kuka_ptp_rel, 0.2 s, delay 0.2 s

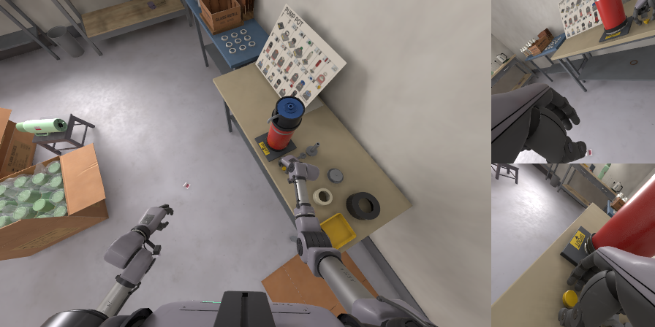R joints 13 0 65 23 -48 -41, 523 -215 21, 0 0 -100, 87 49 0, 36, tips 15 21 124, 23 73 125, 5 72 125, -11 40 66, -27 38 59. L joints -53 35 131 7 -38 22, 230 340 173, 0 0 -100, -99 15 0, 26, tips 15 -26 124, 22 -67 125, 5 -68 125, -11 -40 66, -27 -38 60. Torso joints 558. Base. Camera 215 1 924, 35 1 -94, 2 -100 0

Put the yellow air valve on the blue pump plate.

R: GRIP(26.2)
R: SET_thumb({thumb_x 0.0, thumb_y 1.0, thumb_z 1.0})
R: SET_index({index_x -0.2, index_y -1.9, index_z 0.0})
R: SET_middle({middle_x 0.0, middle_y -1.2, middle_z 1.0})
L: PTP_REL {A1 0.01, A2 -0.04, A3 0.01, A4 0.02, A5 -0.02, A6 -0.05}
